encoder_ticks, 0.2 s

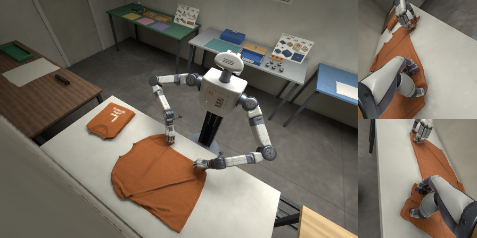R joints 28 68 -65 127 38 -41 15, 390 -198 16, 7 -5 -100, 65 76 1, 53, tips 13 9 124, 21 77 125, 4 76 125, -12 77 122, -27 80 109. L joints 45 47 -66 100 83 -54 -50, 476 127 16, 9 0 -100, -3 100 -1, 48, tips 15 -15 124, 21 -79 126, 4 -76 125, -12 -77 122, -27 -78 109. Torso joints 720. Base. Camera 1016 186 1183, -56 -29 -77, -54 84 7
2366,2818,1312,3491,2484,1583,2218,53,13,9,124,21,77,125,4,76,125,-12,77,122,-27,80,109,2561,2580,1292,3190,2996,1434,1477,48,15,-15,124,21,-79,126,4,-76,125,-12,-77,122,-27,-78,109,720,0,0,2048

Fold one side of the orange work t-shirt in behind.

2365,2812,1312,3484,2481,1589,2217,36,15,10,125,21,72,125,4,71,125,-12,72,122,-27,76,109,2562,2574,1288,3189,2987,1433,1484,40,15,-18,124,21,-75,126,4,-71,125,-12,-72,122,-27,-73,109,720,0,0,2048
